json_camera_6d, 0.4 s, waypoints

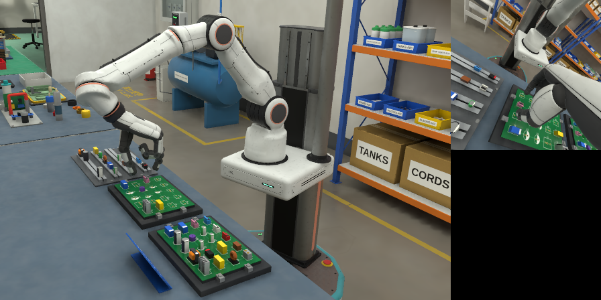R -246 51 1385, 0 94 35, 89 -16 43, 29, tips 21 33 176, 21 103 177, 9 62 104, -14 58 92, -31 56 82. Base. Camera 605, 3 -94 -35
{"arm": {"position": [-0.246, 0.051, 1.385], "rotation": [-0.458, -0.311, 0.833, 0.889, -0.159, 0.430], "gripper": 0.029, "thumb": [0.021, 0.033, 0.176], "index": [0.021, 0.103, 0.177], "middle": [0.009, 0.062, 0.104], "ring": [-0.014, 0.058, 0.092], "little": [-0.031, 0.056, 0.082]}, "base": [0.000, 0.000, 0.000]}

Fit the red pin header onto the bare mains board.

{"arm": {"position": [-0.307, 0.000, 1.516], "rotation": [-0.465, -0.316, 0.827, 0.885, -0.164, 0.435], "gripper": 0.026, "thumb": [0.022, 0.033, 0.176], "index": [0.021, 0.099, 0.178], "middle": [0.009, 0.062, 0.105], "ring": [-0.014, 0.057, 0.094], "little": [-0.030, 0.055, 0.085]}, "base": [0.000, 0.000, 0.000]}
